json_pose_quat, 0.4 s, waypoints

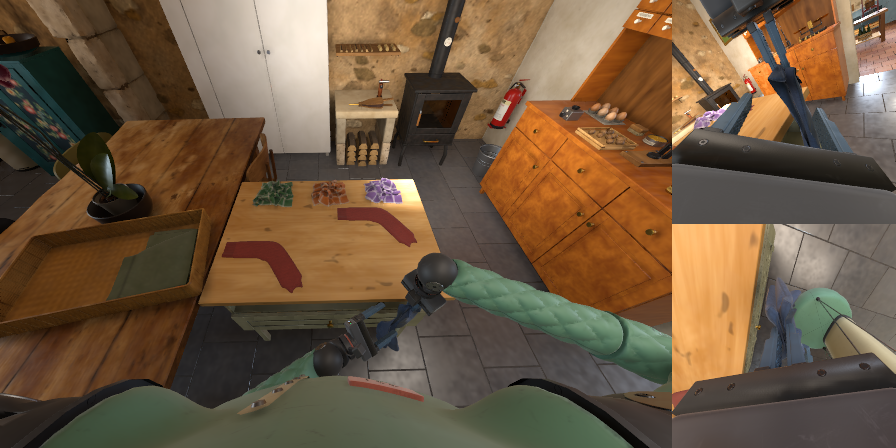R 392 -237 918, 0 1 -100, -86 -51 -1, 8. L 357 -157 881, 51 -86 1, -67 -41 -62, 84. Base. Head 0 50. Camera 132 -4 1610, 64 0 -77, 0 -100 0
{"right": {"position": [0.392, -0.237, 0.918], "rotation": [0.005, -0.869, 0.494, 0.000], "gripper": 0.008}, "left": {"position": [0.357, -0.157, 0.881], "rotation": [0.130, 0.463, -0.529, 0.699], "gripper": 0.084}, "base": [0.000, 0.000, 0.000], "head": [-0.002, 0.872]}

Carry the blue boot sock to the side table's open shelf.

{"right": {"position": [0.367, -0.186, 0.918]}}
